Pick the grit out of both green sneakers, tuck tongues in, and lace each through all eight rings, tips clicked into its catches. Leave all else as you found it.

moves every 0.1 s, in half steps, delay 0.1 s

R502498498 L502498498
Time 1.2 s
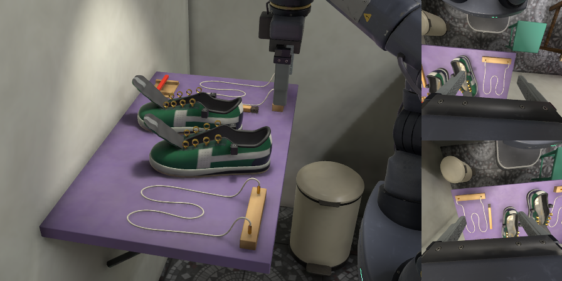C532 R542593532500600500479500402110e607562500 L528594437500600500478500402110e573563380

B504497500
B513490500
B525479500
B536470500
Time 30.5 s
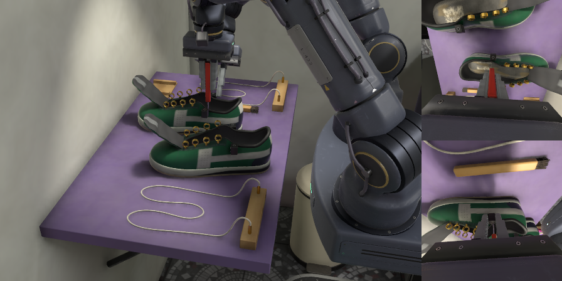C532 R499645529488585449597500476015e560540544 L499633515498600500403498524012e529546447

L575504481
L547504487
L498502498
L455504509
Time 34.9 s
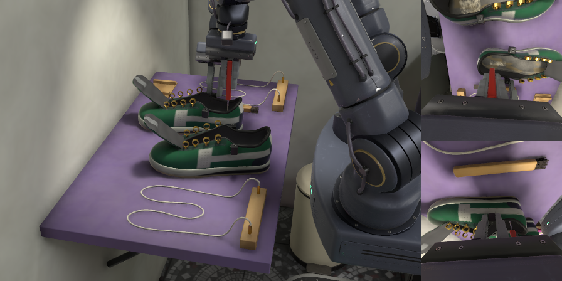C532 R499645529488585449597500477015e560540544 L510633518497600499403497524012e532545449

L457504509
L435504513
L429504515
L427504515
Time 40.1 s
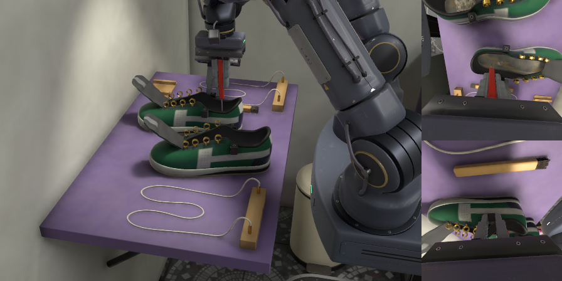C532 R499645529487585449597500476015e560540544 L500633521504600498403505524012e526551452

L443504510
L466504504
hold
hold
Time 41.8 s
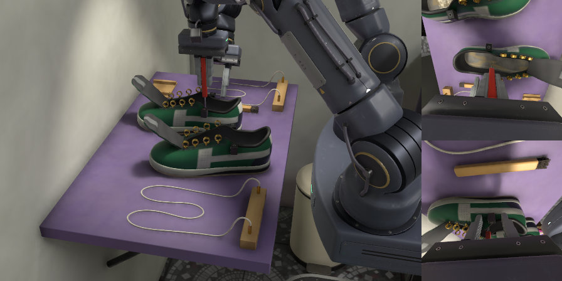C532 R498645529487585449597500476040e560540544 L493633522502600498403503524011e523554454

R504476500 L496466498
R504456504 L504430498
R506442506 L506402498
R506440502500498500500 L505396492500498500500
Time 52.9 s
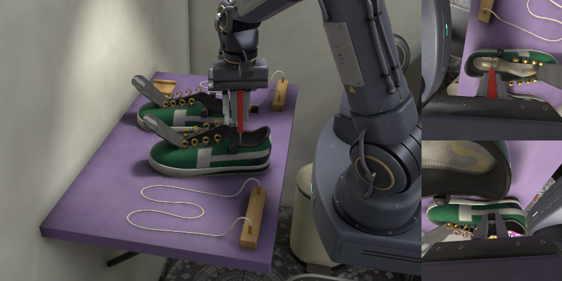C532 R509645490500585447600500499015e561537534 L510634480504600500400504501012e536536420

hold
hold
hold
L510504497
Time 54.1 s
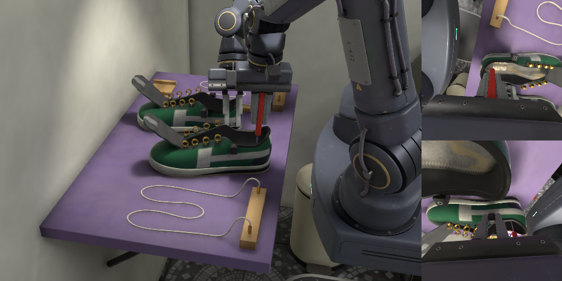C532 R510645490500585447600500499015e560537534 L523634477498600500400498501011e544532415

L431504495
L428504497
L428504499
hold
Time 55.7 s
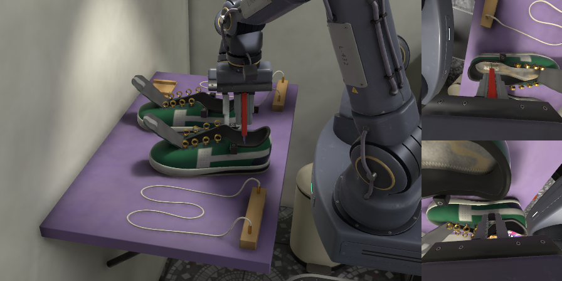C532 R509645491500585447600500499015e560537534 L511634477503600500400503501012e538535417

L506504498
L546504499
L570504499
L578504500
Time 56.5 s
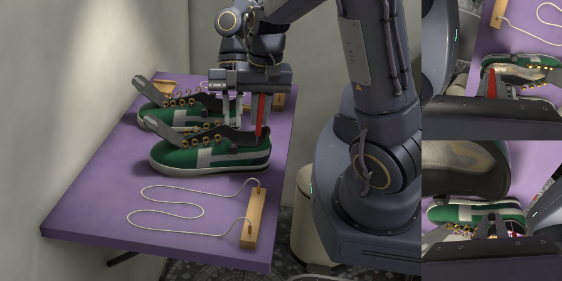C532 R510645491500585447600500499015e560537534 L523634477498600500400498501011e544533415

L434504499
L426504497
L426504497
L456504497
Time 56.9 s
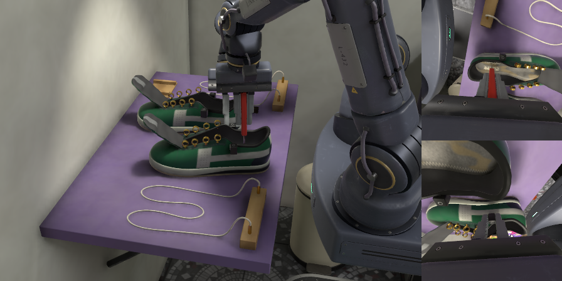C532 R509645491500585447600500499015e560537534 L513634477503600500400503501012e539535417

L508504499
L548504499
L572502499
L580502498
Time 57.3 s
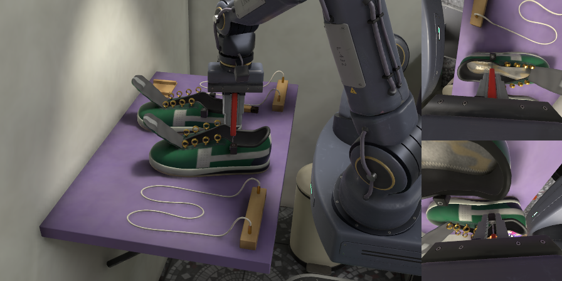C532 R509645491500585447600500499015e561537534 L513634477498600500400498501012e541534416

L576504498
L546504499
L496502498
L456502499
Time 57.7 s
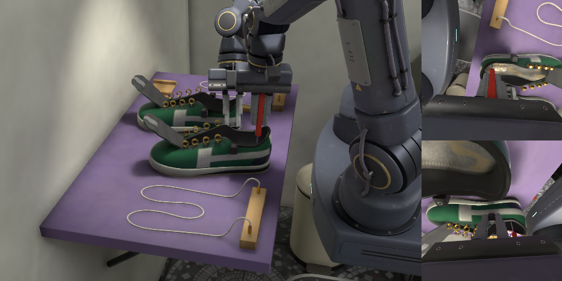C532 R510645491500585447600500499015e560537534 L523634477497600500400497501011e545532415

L434504499
L430504499
L426504499
L456504497
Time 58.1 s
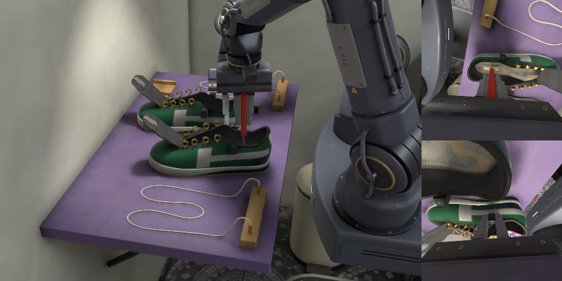C532 R509645491500585447600500499015e560537534 L513634477503600500400503501012e539535417

L510504497
L550504498
L572502499
L576502498
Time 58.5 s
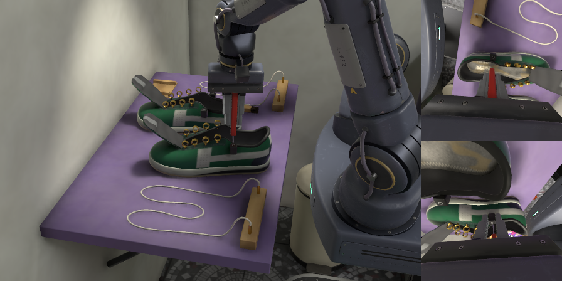C532 R509645491500585447600500499015e561537534 L513635477498600500400498501012e541534416

L576504498
hold
L498502498
L456502499
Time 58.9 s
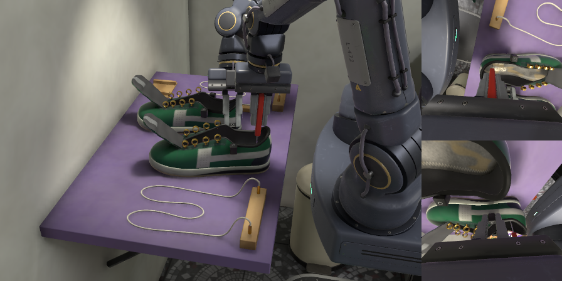C532 R510645491500585447600500499015e560537534 L523635477498600500400498501011e544533415

L434504499
L430504499
L426504497
L458504497
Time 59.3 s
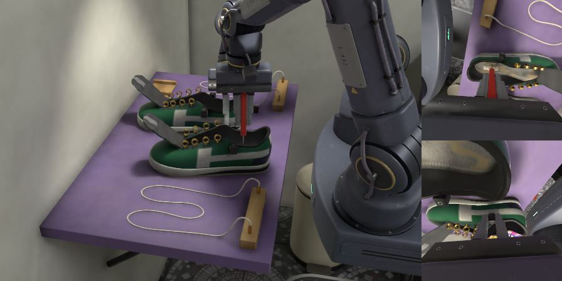C532 R509645491500585447600500499015e560537534 L511635477503600500400503501012e537535417

L510504499
L550504500
L572504499
L578504498
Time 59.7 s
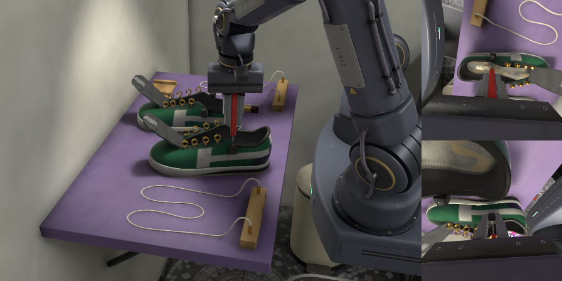C532 R509645491500585447600500499015e561537534 L513635477498600500400498501012e541534416

L578504498
L564504499
L538504499
L516504499
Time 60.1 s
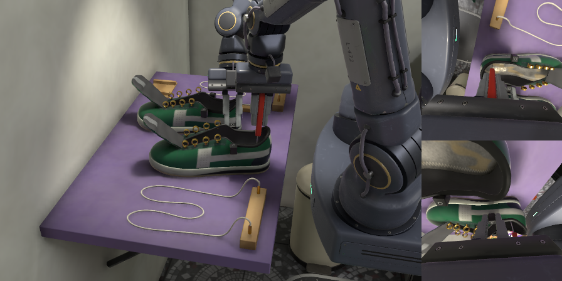C532 R510645491500585447600500499015e560537534 L525635477497600500400497501011e545532415

hold
hold
L496504500
L470504504
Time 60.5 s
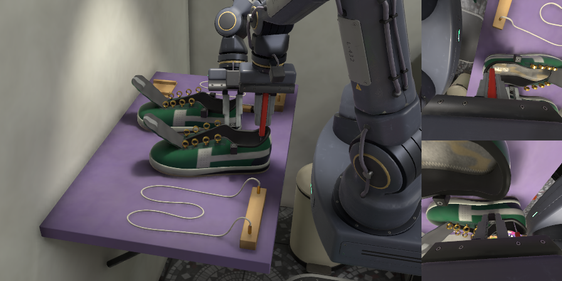C532 R510645491500585447600500499015e560537534 L525635477498600500400498501011e544532415

L444504508502500496500
L428504509
L426504509
L426504509
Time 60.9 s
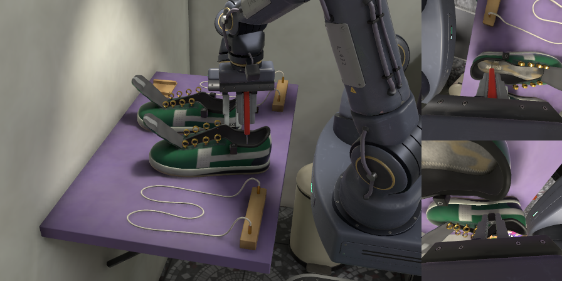C532 R509645491500585447600500499015e560537534 L515635479505600499400505501012e539535417

L455504509
L507504510
L549504512
L571502513
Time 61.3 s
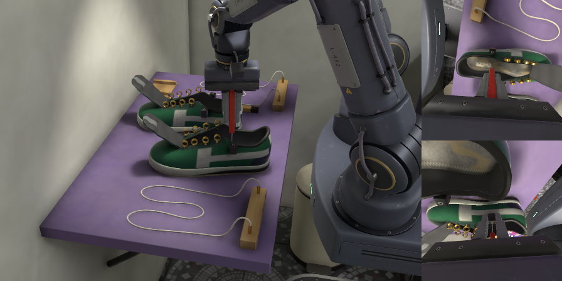C532 R509645491500585447600500499015e561537534 L511635481499600499400499501012e538535420

L577502510
L575504511
hold
L498502504
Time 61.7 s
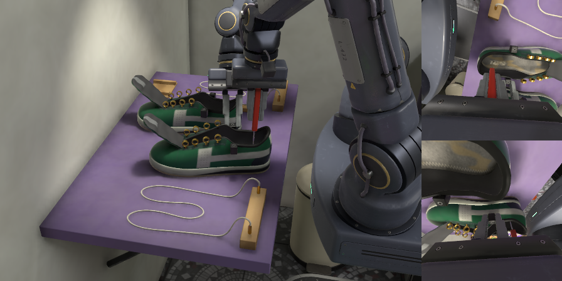C532 R510645491500585447600500499015e560537534 L523635483498600500400498501011e542533420

L454502501
L432504501
L430504497
L428504497
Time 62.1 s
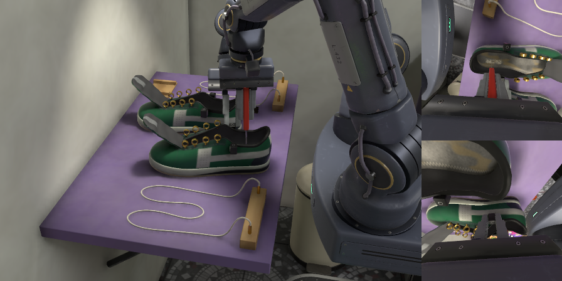C532 R509645491500585447600500499015e560537534 L513635483504600500400504501012e536536421

L456504497
L510504499
L546504499
L570502499
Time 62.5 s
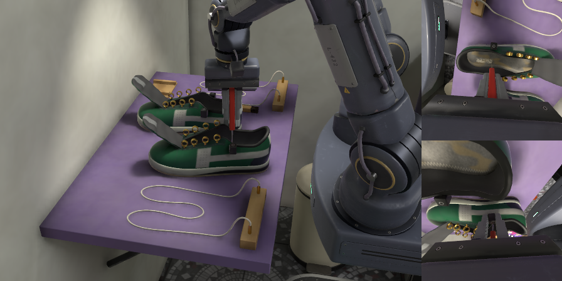C532 R509645491500585447600500499015e561537534 L511635483499600500400499501011e537536421

L578504498
L576504498
hold
L496502498
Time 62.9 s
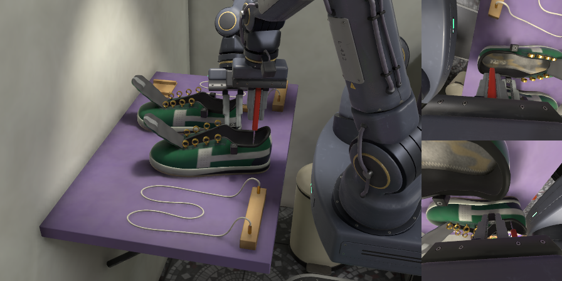C532 R510645491500585447600500499015e560537534 L523635483498600500400498501011e542533420

L456504497
L434504497
L428504497
L426504497
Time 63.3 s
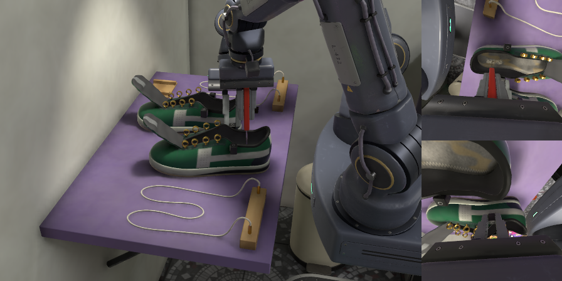C532 R509645491500585447600500499015e560537534 L513635483505600500400505501012e536536421

L454504497
L508504497
L548504499
L572504499
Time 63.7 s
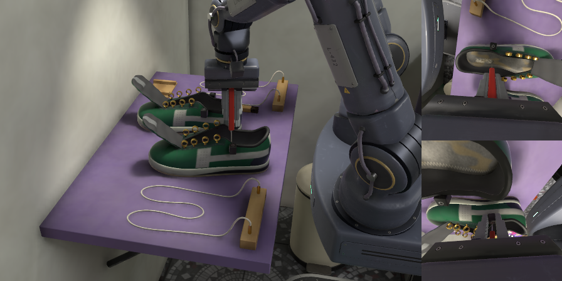C532 R509645491499585447600500499015e560537534 L509635483500600500400500501011e535536421

L578502500
L578504498
L546504499
L494504498
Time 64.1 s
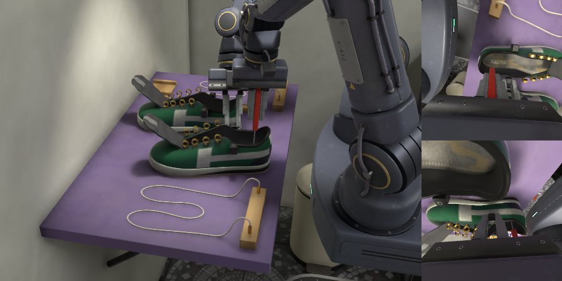C532 R510645490500585447600500499015e560537534 L523635483498600500400498501011e542533420

L454504497
L432504497
L428504497
L426504497
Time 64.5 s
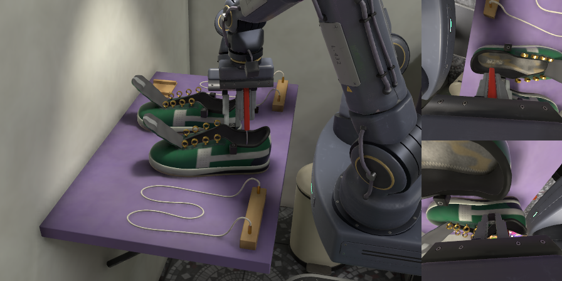C532 R509645491500585447600500499015e560537534 L513635483505600500400505501012e536536421

hold
L506504500
L546504499
L568504499
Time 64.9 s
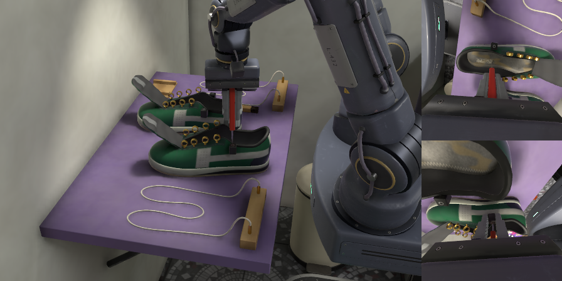C532 R509645491499585447600500499015e561537534 L511635483499600500400499501011e537536421

L576502498
L578504498
L546504499
L494502498
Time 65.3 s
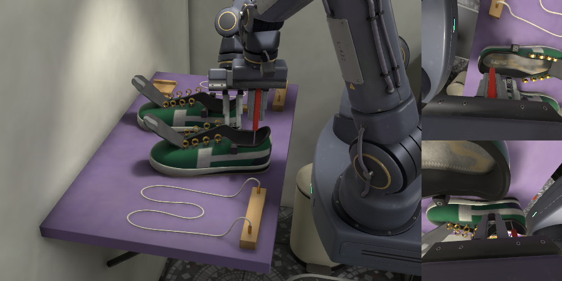C532 R510645491500585447600500499015e560537534 L523635483499600500400498501012e541534420

L456504497
L434504497
L426504497
L424504498
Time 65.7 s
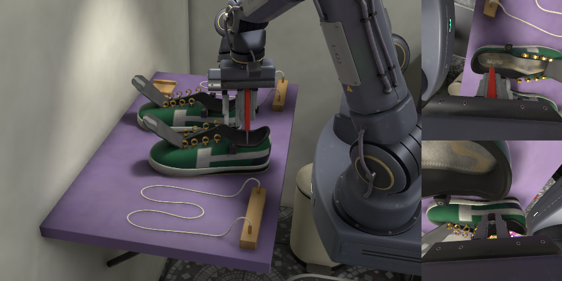C532 R509645491500585447600500499015e560537534 L513635483503600500400503501012e536536421

hold
L506504498
L546504499
L570504499
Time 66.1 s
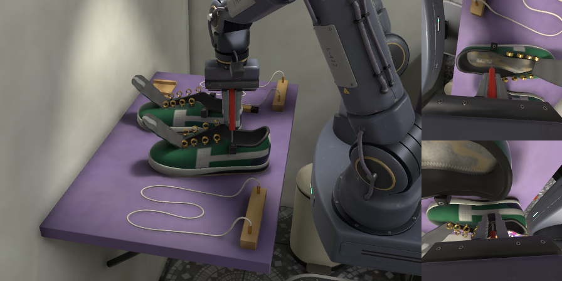C532 R509645491499585447600500499015e561537534 L511635483499600500400499501011e537536421

L576504498
L576504498
L548504499
L496502498
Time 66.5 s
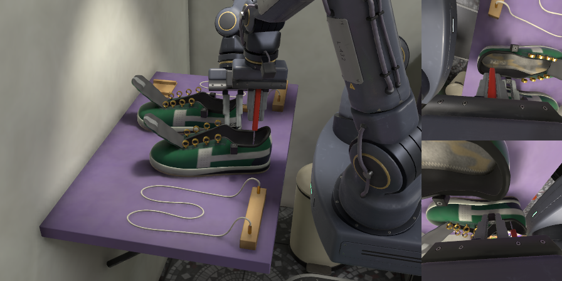C532 R510645491500585447600500499015e561537534 L523635483498600500400498501012e541534420

L454502497
L432504497
L430504497
L426504497
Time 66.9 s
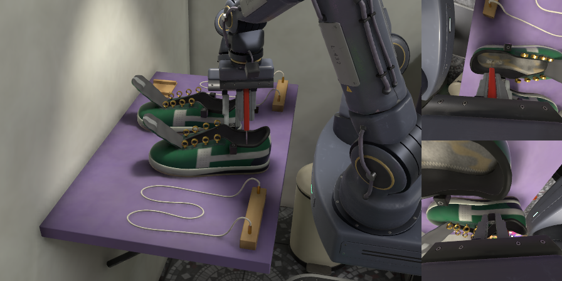C532 R509645491499585447600500499015e560537534 L515635483504600500400504501012e537535421

L440504498
L466504498
hold
hold
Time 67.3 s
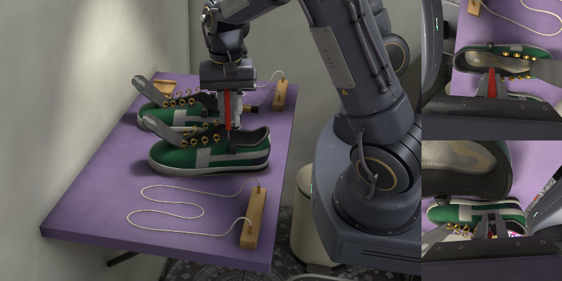C532 R509645491499585447600500499015e560537534 L506635483504600500400504501011e533538422

L496502498
L520504497503502510500
L546504497505502510500
L568504499
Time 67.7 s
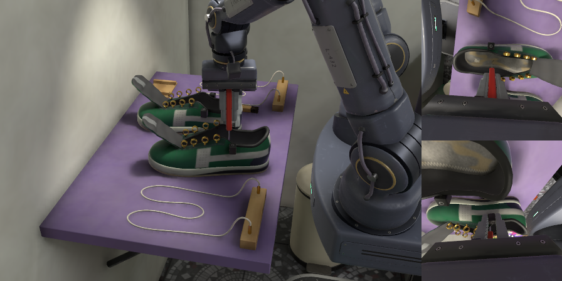C532 R509645491499585447600500499015e561537534 L509635483498600502400498501011e536536420

L578504502
L579504504
L568504503
L528504500
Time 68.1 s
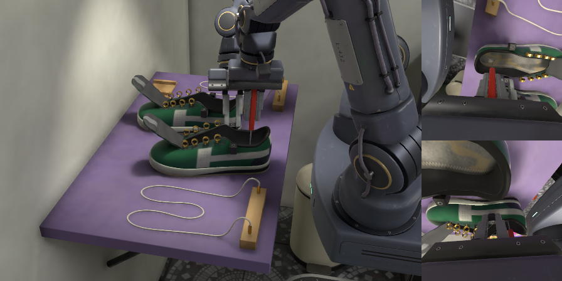C532 R510645491500585447600500499015e560537534 L523636484498600502400498501012e541534420

L484502499
L458504499
L452504500
L484504499
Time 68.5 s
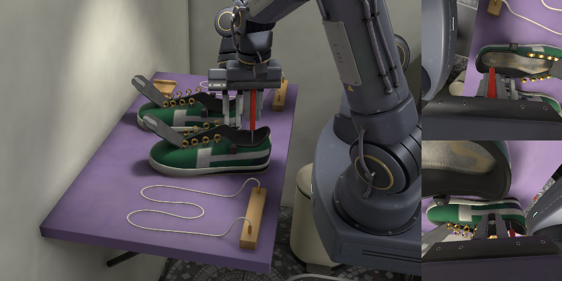C532 R509645491500585447600500499015e560537534 L519635484504600502400504501011e539535420

L520504499
L546504499
L552502498
L522502496
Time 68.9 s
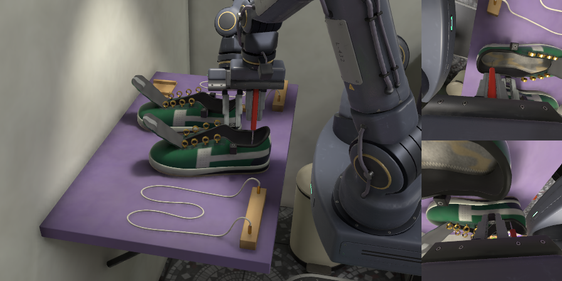C532 R509645491500585447600500499015e560537534 L522636484498600502400498501011e540534420

L480502497
L454504499
L452504500
L484504499
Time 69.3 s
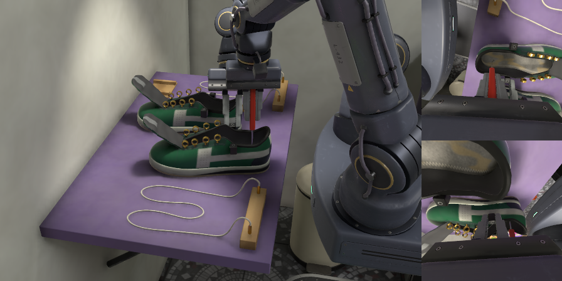C532 R509645491500585447600500499015e560537534 L518636484504600502400504501012e537535420

L522506498
L546504499
L552504498
L518502497
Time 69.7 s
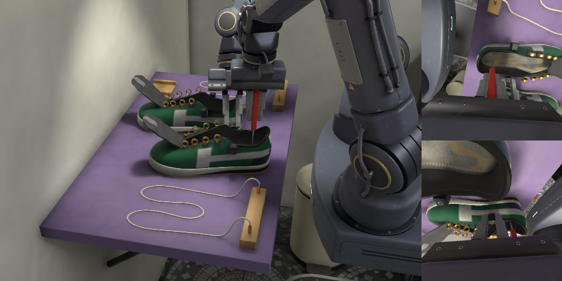C532 R510645491500585447600500499015e561537534 L523636484498600502400498502011e541534420

L476502498
L450504498
L440504498
L440504498
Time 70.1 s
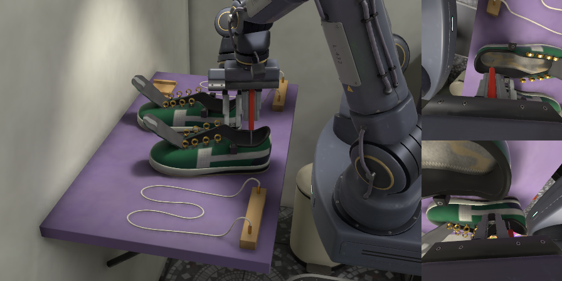C532 R509645491500585447600500499015e560537534 L517636484505600502400505501012e537536420

L440502498
L458502499
hold
L494502498
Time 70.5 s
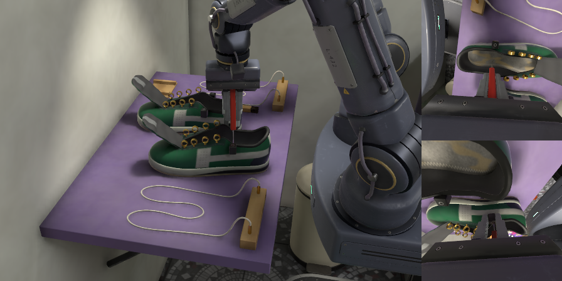C532 R509645491499585447600500499015e560537534 L509636484503600502400503501011e534537421

hold
R502498498500500500500
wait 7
R502498498500500500515
hold
hold
hold
